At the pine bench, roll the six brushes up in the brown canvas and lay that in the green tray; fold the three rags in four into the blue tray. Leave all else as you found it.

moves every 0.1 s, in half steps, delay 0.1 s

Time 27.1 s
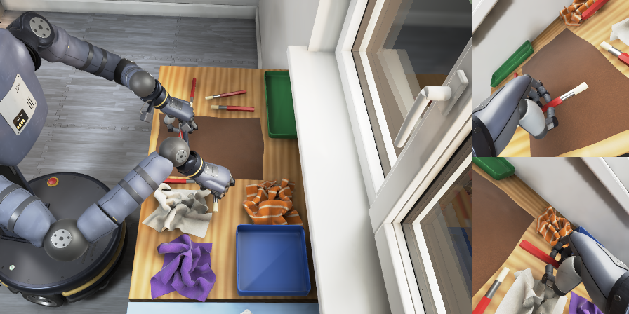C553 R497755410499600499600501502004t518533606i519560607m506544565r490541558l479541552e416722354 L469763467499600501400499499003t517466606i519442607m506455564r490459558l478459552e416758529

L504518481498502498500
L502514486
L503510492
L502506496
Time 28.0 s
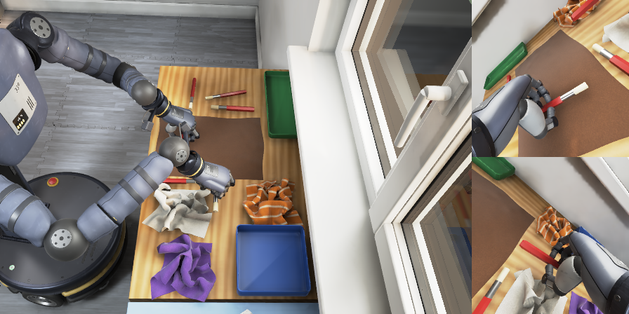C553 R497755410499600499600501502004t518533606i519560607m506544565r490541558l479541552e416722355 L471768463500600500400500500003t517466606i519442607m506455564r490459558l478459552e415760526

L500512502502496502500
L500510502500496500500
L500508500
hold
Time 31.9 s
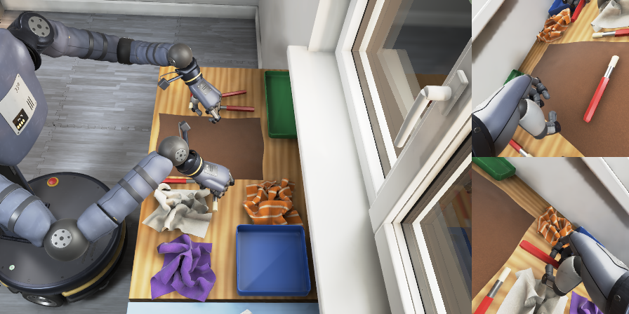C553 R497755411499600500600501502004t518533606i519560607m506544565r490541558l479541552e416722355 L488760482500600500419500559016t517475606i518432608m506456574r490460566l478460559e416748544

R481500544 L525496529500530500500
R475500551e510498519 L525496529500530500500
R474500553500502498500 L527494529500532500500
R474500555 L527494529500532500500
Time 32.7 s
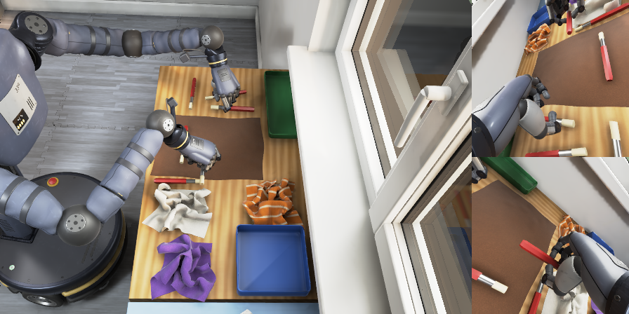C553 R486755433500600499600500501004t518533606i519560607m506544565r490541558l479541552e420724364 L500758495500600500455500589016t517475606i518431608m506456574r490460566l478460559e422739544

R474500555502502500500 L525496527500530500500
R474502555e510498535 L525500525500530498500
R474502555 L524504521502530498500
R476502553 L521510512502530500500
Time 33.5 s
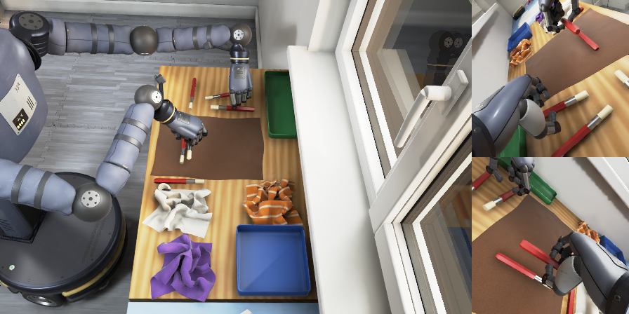C553 R476757456500600500600500500004t518533606i519560607m506544565r490541558l479541552e423725380 L510762501499600500497500600016t517475606i518431608m506456574r490460566l478460559e435724530

R490518523 L504520498500508498500
R494520519 L502520500
R496520515 L502520500
R499518506 L500518500
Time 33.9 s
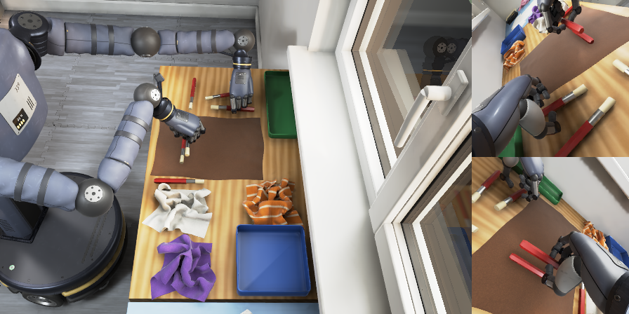C553 R475761461500600500600500500004t518533606i519560607m506544565r490541558l479541552e423727385 L511766501500600500503500600016t517475606i518431608m506456574r490460566l478460559e437722525

R500518500 L500516498
R500518500 L500512500
R498516500 L500506500
R500512500
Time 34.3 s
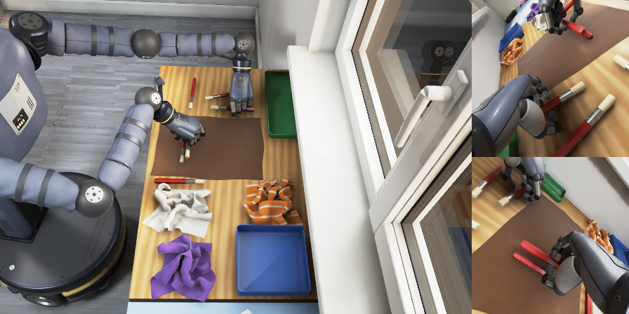C553 R475765461500600500600500500004t518533606i519560607m506544565r490541558l479541552e423729385 L511770501500600500502500600016t517475606i518431608m506456574r490460566l478460559e437723525

R500508500
L500500500
hold
hold
R500498500500502500500t500505498i500494498r500501500l500500501 L500502500
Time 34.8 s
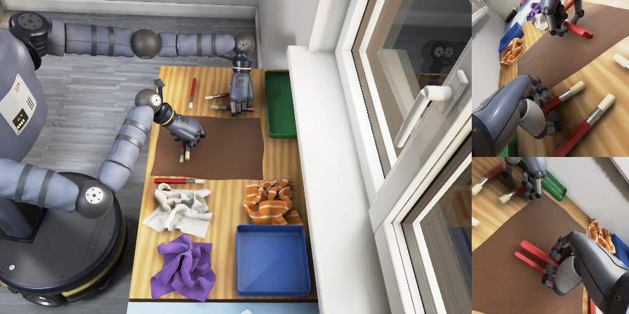C553 R475767461500600500600500500004t518533606i519560607m506544565r490541558l479541552e422730385 L511770501500600500502500600016t517475606i518431608m506456574r490460566l478460559e437723525

R502500498t500506497i500493497m500500501
Rt500502499i500498499m500500501r500500501l501500500 L500504498
R502500500500502500500t500499500i500501500m500500499r500499500l500500499 L500506498500502502500
Rt500497501i500503500m500500499
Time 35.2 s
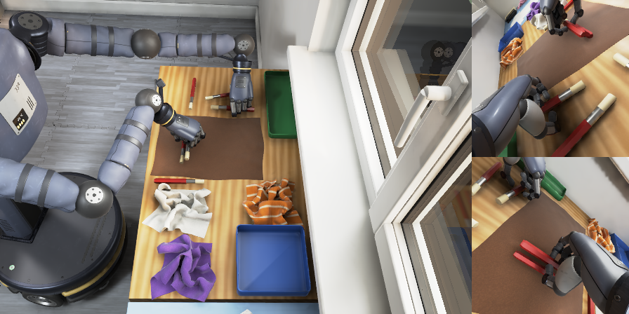C553 R475767461500600500600500499004t518533606i518560607m506544565r490542558l478541553e422730385 L511770501500600500502500600016t517475606i518431608m506456574r490460566l478460559e438723524

Rt500496500i500504500 L500502500
Rt500495501i500504500
Rt500496500i500505500m500499505r500500503l500500502
Ri499504500m500499507r500499504l500500503 Li499499500
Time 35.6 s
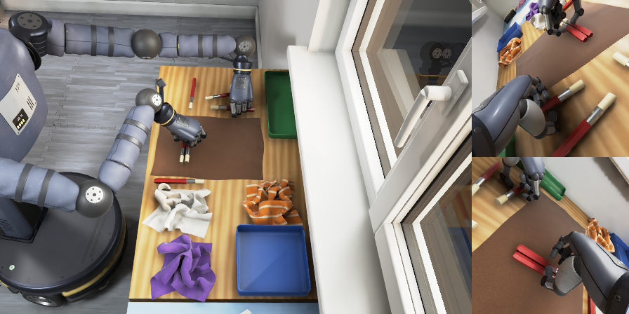C553 R475767461500600500600500498011t518529607i518564608m506544564r490541558l478541552e422730386 L511771501499600500503500600016t517475606i518432608m506456574r490460566l478460559e438722523

Rt499499499m500499507l500499503
Rm500500505l501497504
Rr500500502l501498504
Rm500501502r500500502l501499504
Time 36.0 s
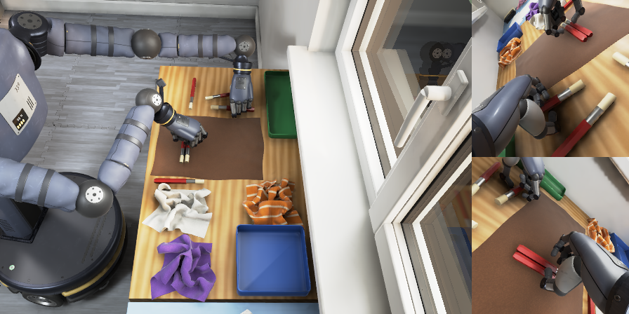C553 R475767461500600500600500498014t517526606i517568608m506543572r490540562l478540555e422730386 L511771501499600500503500600016t517475606i517431607m506456574r490460566l478460559e438722523

Rr500500502l501500502
Rm500500501r500500502 Lt500496500i500503501
Rr500500502 Lt500495500i500504500
Rr500500502 Li500505500
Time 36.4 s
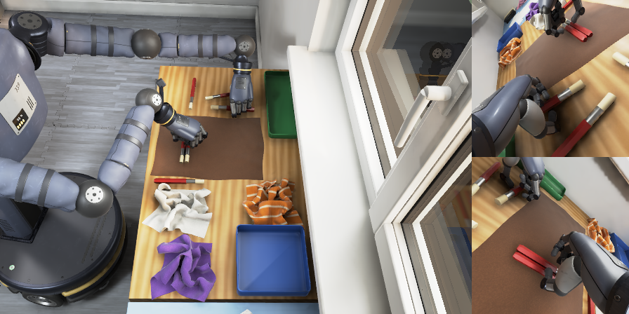C553 R475767461500600500600500498015t517526606i517568608m506544574r490540565l479539559e422730386 L511771501499600500503500600014t517473606i517432608m506456574r490460566l478460559e438722523

Li500505500
Li500505500
Lt500499500i500504500
Lt500498500i500505500
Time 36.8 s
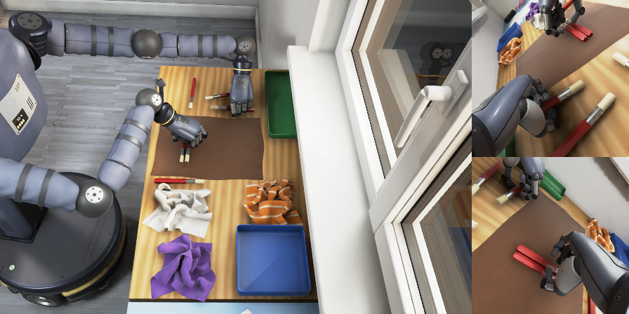C553 R475767461500600500600500498015t517526606i517568608m506543574r490540566l479539559e422730386 L511771501499600500503500600008t517470606i518438608m506456574r490460566l478460559e438722523

L500502500t500500499i500501500
Lt500498499i500502499m500500498r500500498l501500498
Lt501497498m500500497r500500497
Lt501496499i501504499m500500497l501500497
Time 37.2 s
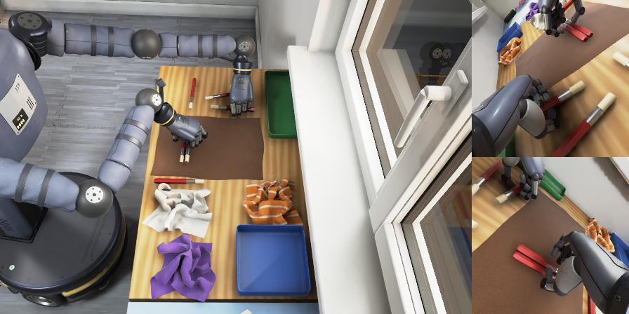C553 R475767461500600500600500498015t517526606i517568608m506543574r490540566l479539559e422730386 L511771501499600500503500600007t517469606i518439607m506456573r490460565l479460558e438722523

Lm500500497r500500497
Lm500500497r500500497l500500498
Lt500497499m500500497l500500498
Lt500496499i500504499m500500497r500500497l500500498
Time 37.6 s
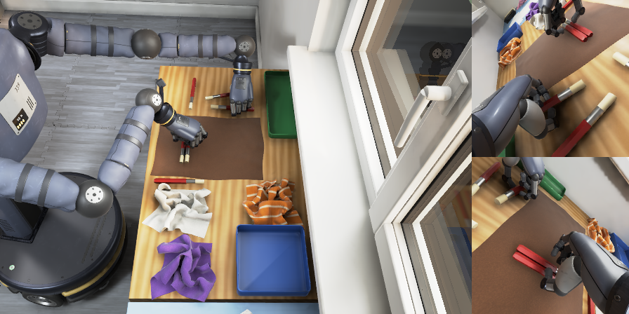C553 R475767461500600500600500498015t517526606i517568608m506543574r490540566l479539559e422730386 L511771501499600500503500600005t518468606i519440607m506456569r490460562l479460556e438722523

hold
R500496500 L500498500m500500497r500499498l500499498
R500490498 L500496500
R500482498500498500500e506484497 L500490500
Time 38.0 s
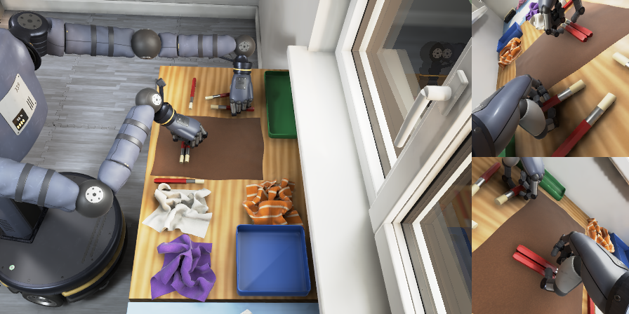C553 R475766461500600500600500498015t517526606i517568608m506543574r490540566l479539559e422730386 L511771501499600500503500600005t518468607i518440608m506456566r490460559l478460553e438722523

R500476498 L500484500502500498500m500499499r500499499l500499499
R500474496500496500500 L500482500
R497476492498490500500 L498482500
R498482484498484500500 L500480500r500499499
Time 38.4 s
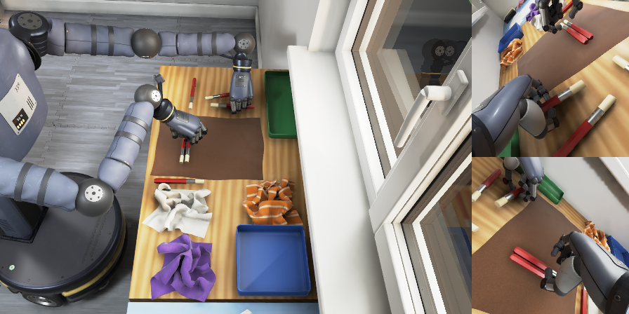C553 R475761461500600500600500501015t517526606i517568608m506543574r490540566l479539559e423727385 L511768501500600501503499600005t518468607i518440608m506455564r490459558l478459552e438722524

R498490478500478500500 L500482498
R495494476502472500500 L500482498
R495498474500470500500 L498482498500498500500
R495498472500468500500 L496484496500494500500
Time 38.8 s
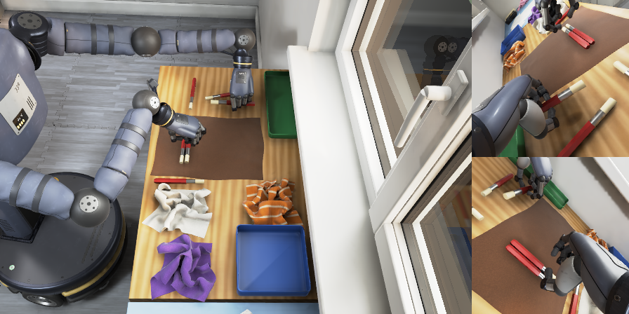C553 R474759456500600500598500519015t517526606i517568608m506543574r490540566l479539559e423726377 L511764501500600501503499600005t518468607i518440608m506455564r490458557l478458552e438721525

R495498472500468500500 L491490493500488500500
R495498472500468502500 L486492485500480500500
R495498472500468502500 L482496482500474500500
R497496472500470500500 L480496480498470500500
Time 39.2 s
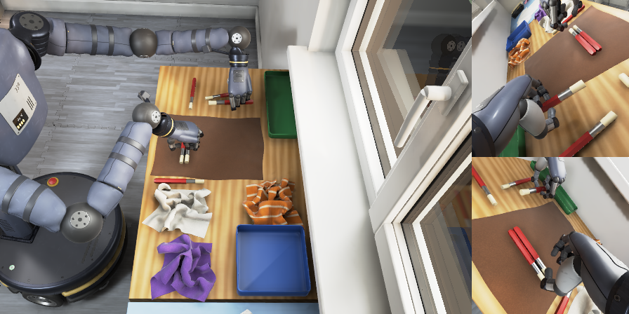C553 R473759450500600499590500543015t517526606i517568608m506543574r490540566l479539559e420727368 L509762498500600501491499600005t518468607i518440608m506455564r490458557l478458552e435726530

R497496474500470500500e488492461 L479496478498468500500
R495498474500468500500 L479498478500468500500
R495498472500468500500 L479498476500470500500
R495498472502470500500 L477496476498470500500
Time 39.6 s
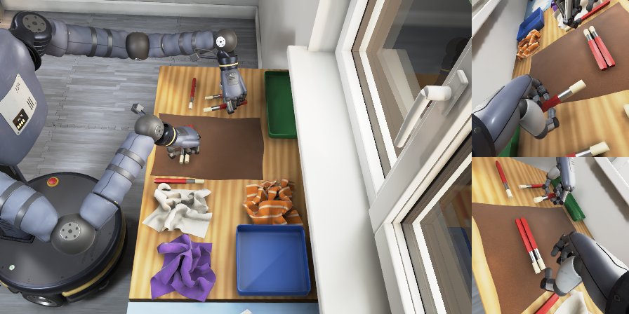C553 R472758444500600499577500563015t517526606i517568608m506543574r490540566l479539559e417725360 L504761494500600501468499595005t518468607i518440608m506455564r490458557l478458552e428736537

R497498472502470500500 L477496478498470500500
R497498472500468502500 L480498480500470500500
R495498472500468502500i500499500 L479498478500468500500
R495498472500470500500 L479498478500468500500
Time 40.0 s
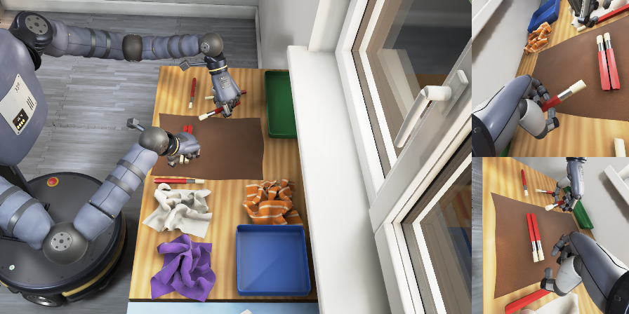C553 R471758438500600500560500580015t517526606i517568608m506543574r490540566l479539559e415725354 L499761489500600501447500585005t518468607i518440608m506455564r490458557l478458552e423741540

R495498472500470500500 L479496478500470500500
R497498472500468500500 L479496478500470500500
R497498474500468500500 L479498478500470500500
R495498474500468500500 L479498478500470500500
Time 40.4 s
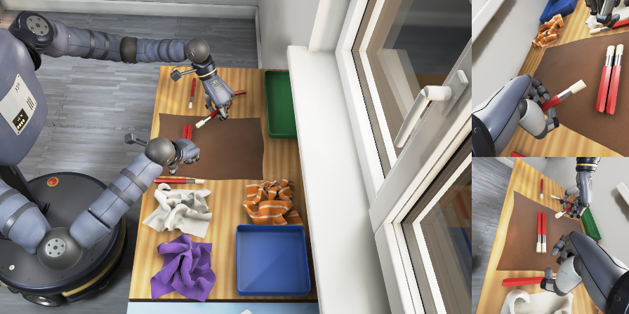C553 R470757432500600500540500592014t517526606i517567608m506543574r490540566l479539559e413725350 L495760484501600501428500570005t518468607i518440608m506455564r490458557l478458552e420745542

R495498472498468500500 L477498478500468500500
R497504476498470500500 L477498478500468500500
R498510482500470500500 L479498478500470500500
R497520488500472500500t500501500 L479498478500470500500e503506490
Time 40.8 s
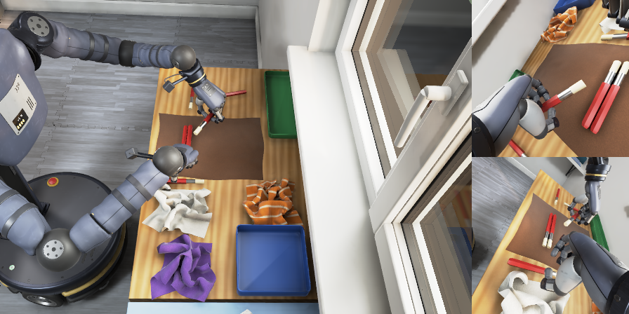C553 R470758427500600500517500599014t517526606i517567608m506543574r490540566l479539559e412725350 L490760479501600501414500551005t518468607i518440608m506455564r490458557l478458552e418748541

R497526492500474500500 L479496476500470500500
R497528494500480500500e503504508 L479496478500468500500
R500526496500486500500 L479498478500468500500
R500522498 L481498476500472500500
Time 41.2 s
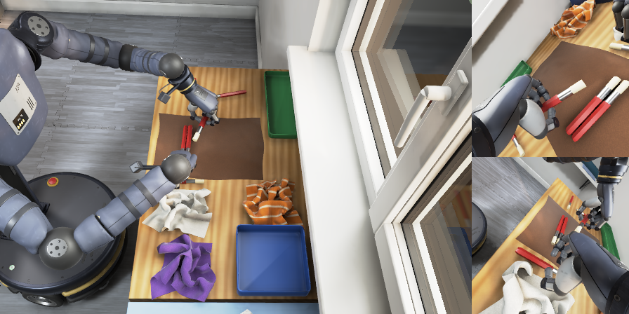C553 R469763425500600500499500600013t517527606i517567608m506543574r490540566l479539559e413727351 L486759474501600501404501528005t518468607i518440608m506455564r490458557l478458552e419749538

R498522500 L481500476500474500500
R500520500 L485504475500478500500
R500516500 L487510473500482502500
R500512500 L489514473500486502500
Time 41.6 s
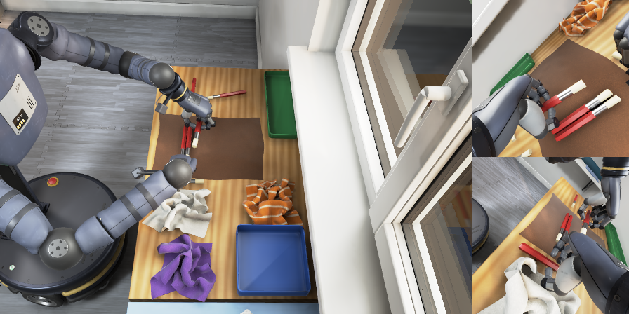C553 R469768425500600500498500600013t517527606i517567608m506543574r490540566l479539559e412729352 L482760469501600501401501510005t518468607i518440608m506455564r490458557l478458552e420752531

R500508500 L491514475500488500500
L494516481500492500500
L496514486500494500500
L497516492
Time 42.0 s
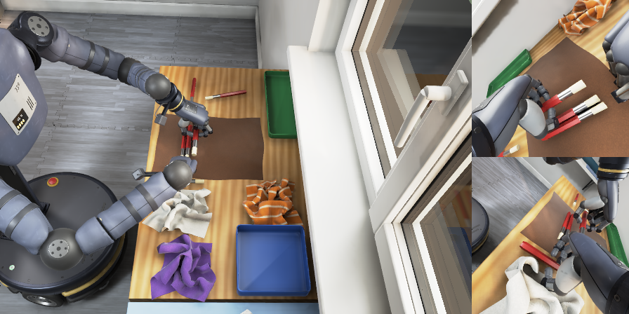C553 R469769425500600500498500600013t517527606i517567608m506543574r490540566l479539559e412730352 L480763464500600500400500502005t518468607i518440608m506455564r490458557l478458552e421754526

L498516496
L500510500
L500506502
hold
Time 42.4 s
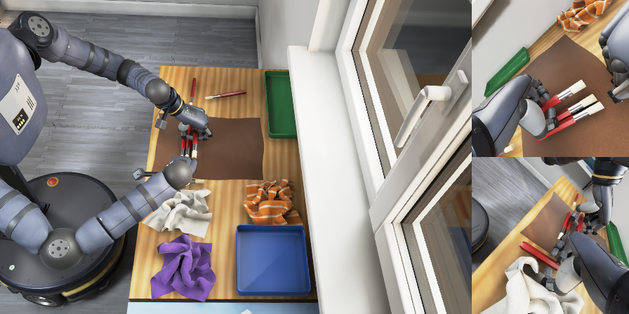C553 R469769425500600500498500600013t517527606i517567608m506543574r490540566l479539559e412730352 L480766463500600500400500501005t518468607i518440608m506455564r490458557l478458552e420755525

hold
hold
R500502500 L498500500t500491495i501508496m500500501r500500501l501501501
Lt501484491i503515492
R500504500 L496502498t502479487i504519488
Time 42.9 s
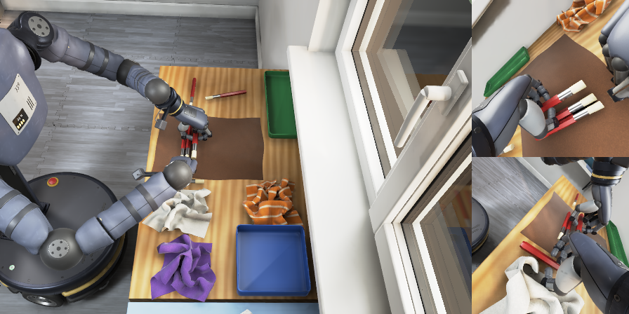C553 R469769425500600500498500600013t517527606i517567608m506543574r490540566l479539559e412730352 L480766463500600500400500501005t517467606i518441607m506455565r490458558l478459552e419756525

R500506500 L494502499m500500499r499499499l500499499
R498508500 L494502501500498500500t503479488i504519489m500500498r499499498
R498506500 L496500500t502484492i502515492m500500499
R500504498 Lt501495498i501506498r501500500l500501500
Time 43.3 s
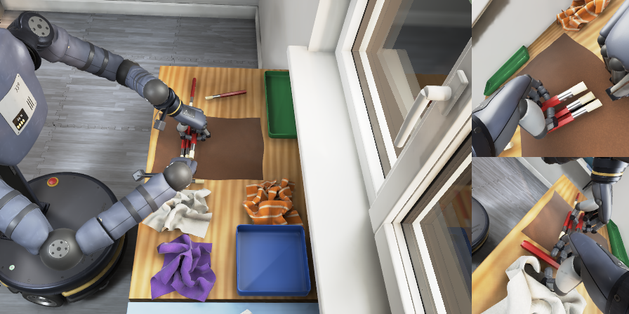C553 R469771425500600500498500600013t517527606i517567608m506543574r490540566l479539559e412730352 L479766464500600501400500500003t517466606i519442607m506455564r490457557l478458552e419756526

R500504498 Lt500501500i499500500m500500501r501501501l500501501
R500502500 L498500500t500503501i498498500
Lt500504500i499498499m500500501
Lt500504499i500497499
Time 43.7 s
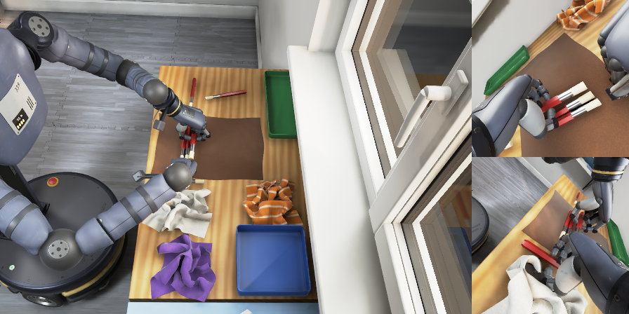C553 R469771425500600500498500600013t517527606i517567607m506543574r490540566l479539559e412731352 L479766463500600500400500500007t517469607i518439608m506455564r491458558l478459553e419756526

Lt500506499i499492499m500501505r500500502l500500502
Rt500502500i500498500 Lt500503499i499493500m500501507
Rt501504500i501495500 Lt500502500m500501507r500501506l501503503
Lm500500505l501502503
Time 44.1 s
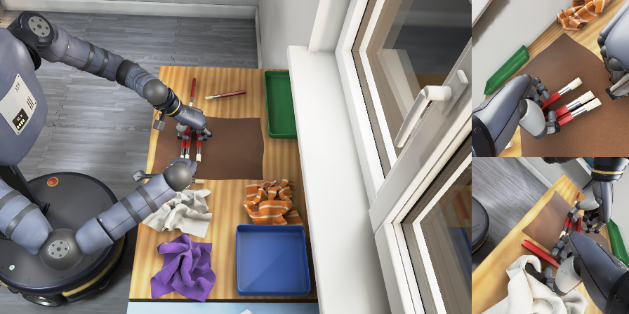C553 R469771425500600500498500600012t517528606i517566607m506543574r490540566l479539559e412731352 L478766463500600500400500500015t517474606i517432607m506456570r491458560l478459554e419756526

Rt500503500i500495500 Lr499501505l501501503
Rt500502500i500495500
Ll500500502
Ri500500501 Lr500500501
